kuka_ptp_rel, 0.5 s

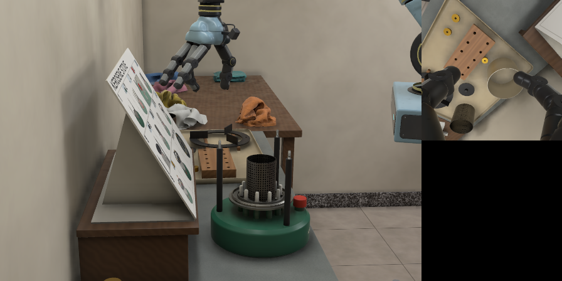R joints 24 27 46 109 -22 52 -25, 652 131 1073, 2 4 -100, 55 83 4, 79, tips 0 -59 176, 30 125 157, 0 43 174, -30 124 157. Torso joints 522. Base. Camera 241 1598 1369, 25 -92 -29, -96 -27 0

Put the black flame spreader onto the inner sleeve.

PTP_REL {A1 1.90, A2 8.42, A3 -8.26, A4 -6.42, A5 -2.93, A6 -2.99, A7 1.06}
GRIP(44.5)
SET_thumb({thumb_x 0.0, thumb_y 14.0, thumb_z -11.8})
SET_middle({middle_x 0.0, middle_y -13.9, middle_z -8.1})
